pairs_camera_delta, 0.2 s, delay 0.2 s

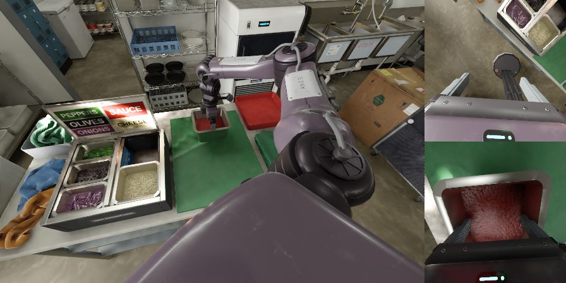R -8 -94 799, 0 61 79, 21 77 -60, 106. L -399 158 123, 0 62 79, 68 -57 45, 110. Base. Head -47 52. Camera 730, 0 -62 -79

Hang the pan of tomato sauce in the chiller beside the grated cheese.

R: position x=-68 y=+31 z=-72 rotation rx=-0.2 ry=-0.3 rz=+0.3 grip=+4 | L: position x=+1 y=+0 z=+0 rotation rx=+0.0 ry=+0.0 rz=+0.0 | base forward=+0 left=+0 turn_left=+0.0
